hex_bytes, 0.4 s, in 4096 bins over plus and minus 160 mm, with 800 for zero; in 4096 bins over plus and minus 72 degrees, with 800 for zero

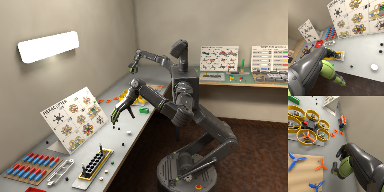R -145 615 2004, 0 100 0, -71 0 -71, 8, tips 18 30 106, 18 64 108, 6 44 74, -10 40 66, -21 39 60. L -163 582 1046, 0 100 1, 96 -1 28, 96, tips 15 12 123, 21 -106 124, 4 -106 125, -13 -107 122, -28 -104 102. Base. Camera 1590, -3 39 92, 100 8 0

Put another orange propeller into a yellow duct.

7D77F381F7FF804800E9E80080080080080080080080080080080080080080080082C7F77FB7FF7FC8000008008008008008008008008008008008008008008008008087F4800
